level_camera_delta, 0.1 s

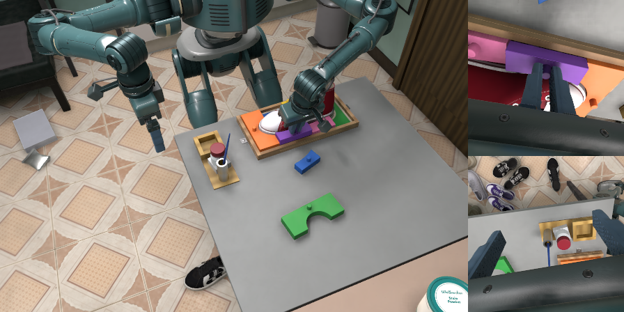R -226 666 632, 0 100 0, -44 0 90, 110. L 127 856 795, -9 97 24, -93 1 -36, 11. Base. Camera 1647, -4 77 63, 100 6 0

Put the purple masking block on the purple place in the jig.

R500500500 L500509500500500500489 B500500500
